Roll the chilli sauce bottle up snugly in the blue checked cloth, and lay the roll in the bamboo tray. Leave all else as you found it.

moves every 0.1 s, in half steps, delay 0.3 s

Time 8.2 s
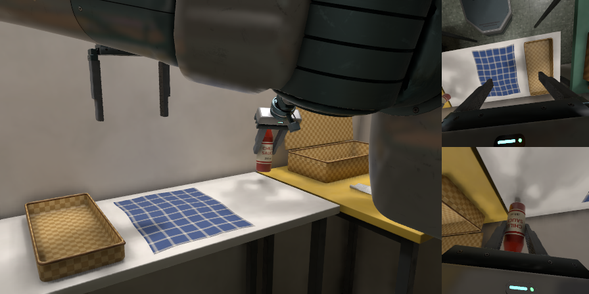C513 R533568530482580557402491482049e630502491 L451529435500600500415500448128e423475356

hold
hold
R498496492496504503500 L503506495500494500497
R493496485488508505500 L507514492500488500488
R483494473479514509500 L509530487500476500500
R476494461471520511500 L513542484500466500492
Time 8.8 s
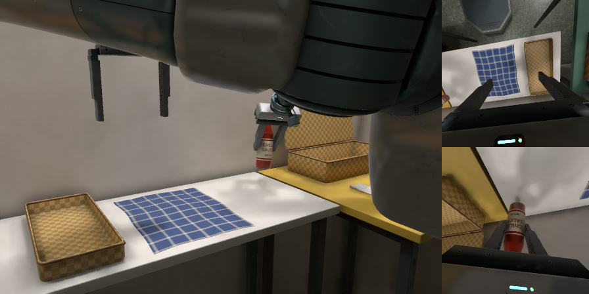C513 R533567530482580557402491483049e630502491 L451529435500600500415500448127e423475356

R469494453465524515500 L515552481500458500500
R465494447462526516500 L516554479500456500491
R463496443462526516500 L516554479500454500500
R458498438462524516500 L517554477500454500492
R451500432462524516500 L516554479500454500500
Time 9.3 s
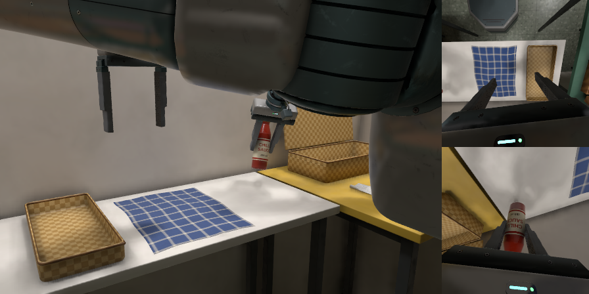C513 R529567524482588543402482498049e625502491 L453537433500600500428500431099e422479354

R446502427462524516500 L517556477500454500491
R440504419462526516500 L518556480500454500500e496522495
R437506415462526516500 L516554479502454501492e494520490
R434506412462526516500 L516556479500456500500
R433510411462524516500 L516554479500456500491
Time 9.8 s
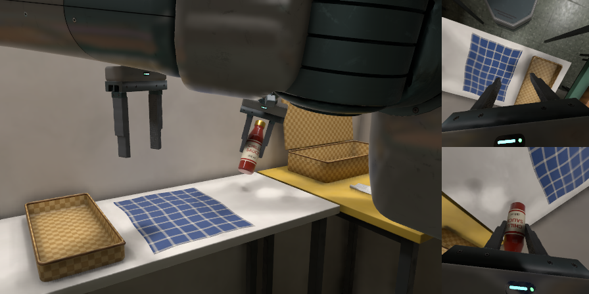C513 R520567512479595523405474519049e619505491 L456548429500600499451500413082e421483352

R431512410464524517500 L518556480501454498500
R430514411462526516500 L518554480500454500492
R429516409462526516500 L518556480500454500500
R427518408462526516500 L518554480500456500491
R427520408462524516500 L519556478500456500500
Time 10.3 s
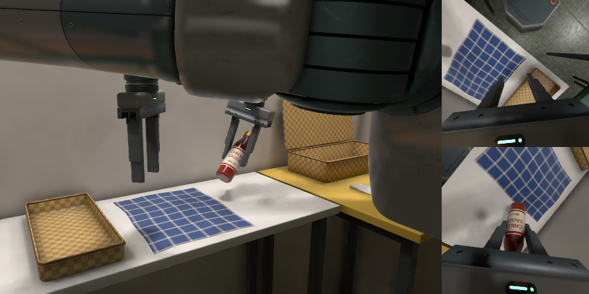C513 R504570492469595499415473546049e609513489 L459561425500600500486500401057e419489350

R429520409461524517500 L516554479502454501492
R431522414461524517500 L517554477500454500500e497528496
R433526415461526517500 L518554480500454500491e499526497
R436530421462526516500 L518554480500456500500
R439532423462526516500 L517552482500458500497
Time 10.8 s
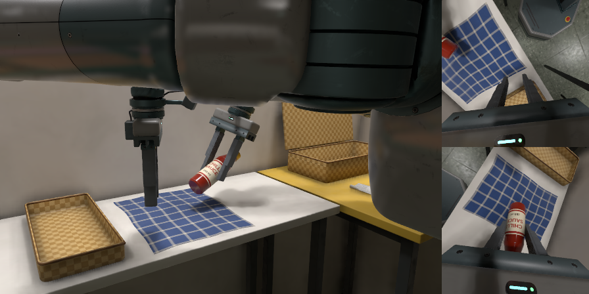C513 R489575473457588479428481567049e602525485 L463573421500600500519500402040e419495349

R446534432465524515500 L513542484502464501500
R452536442470520513500 L511530488500474500500
R466540458478514511500 L508516493500484500500
R481540476487508507500
R493534487494504503500
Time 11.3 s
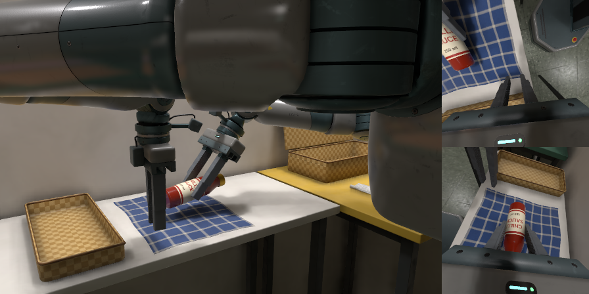C513 R475582458443575466444495583049e598540478 L465584417500600500548500412028e419501348

R500524496 L503498499
R502514496
hold
hold
hold
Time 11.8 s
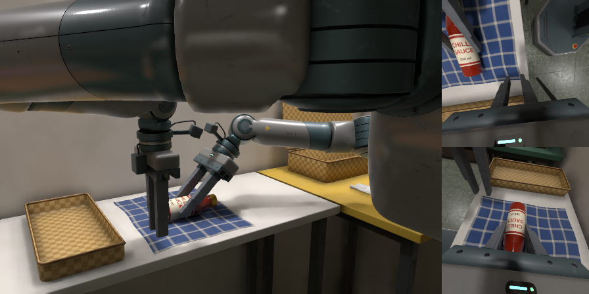C513 R471590453439570463448500585049e598546475 L466586417500600500552500415028e419501348

hold
hold
L503496499
hold
hold
R503496499500500500500
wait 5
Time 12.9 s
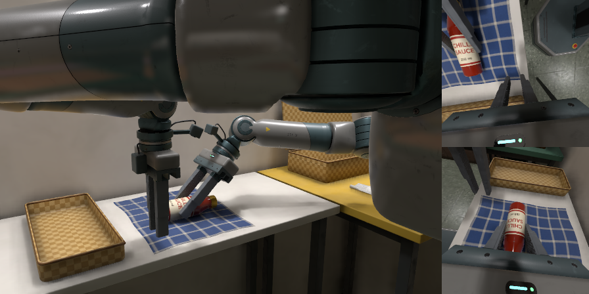C513 R471590453438570463448500585049e598546475 L466586417500600500552500414028e419501348

hold
R503496499
R503498499500500500522
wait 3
R504496500
R510490503501500498500 L503504499
